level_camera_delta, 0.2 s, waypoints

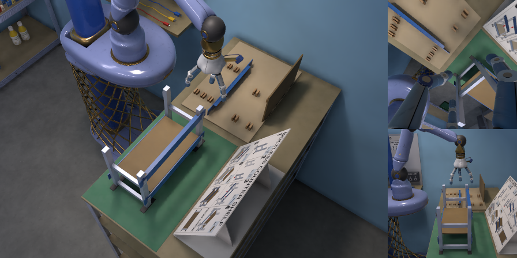R 68 1022 870, 2 100 4, -46 5 -89, 93, tips 0 -8 147, 67 39 147, -67 39 146. Base. Camera 1259, 1 83 55, 100 -1 0

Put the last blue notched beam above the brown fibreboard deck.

R538571580498438500499t500500500i499500501m501499500 B500500500
